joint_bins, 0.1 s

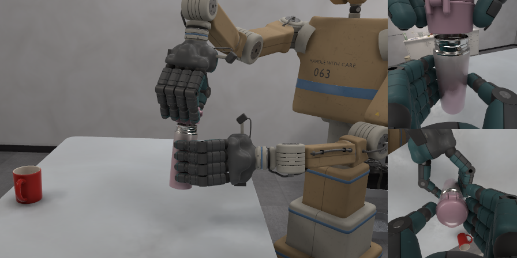R joints 83 7 37 16 -106 2, 739 -77 1119, 15 4 -99, 95 27 16, 56, tips 0 -44 180, 43 38 183, 14 38 183, -14 38 183, -43 37 183. L joints 37 -1 62 79 -43 6, 749 -66 995, 60 -79 -8, -80 -59 -13, 56, tips 0 42 180, 43 -40 183, 14 -40 184, -14 -40 184, -43 -40 183. Torso joints 547. Camera 1458 672 1353, -68 -69 -26, -72 70 3

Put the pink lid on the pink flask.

128 128 126 128 129 128 67 128 128 128 128 128 128 128 128 128 128 128 128 128 128 128 128 128 128 128 128 128 67 128 128 128 128 128 128 128 128 128 128 128 128 128 128 128 128
